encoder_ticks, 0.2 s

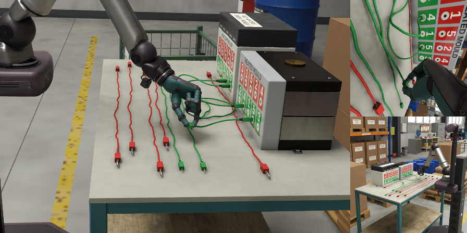R joints 24 40 -1 106 18 -20 -74, 569 -291 54, 10 -71 -70, 98 20 -7, 2, tips 15 35 123, 16 58 125, 7 45 63, -10 43 56, -22 42 51. Torso joints 679. Base. Camera 357 -1601 574, 12 93 -36, 99 -11 5
2321,2508,2032,3256,2258,1819,1204,2,15,35,123,16,58,125,7,45,63,-10,43,56,-22,42,51,679,0,0,2048

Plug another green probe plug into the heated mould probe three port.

2365,2485,2065,3226,2142,1920,1165,0,16,42,121,17,50,122,7,45,63,-10,44,55,-21,42,51,679,0,0,2048
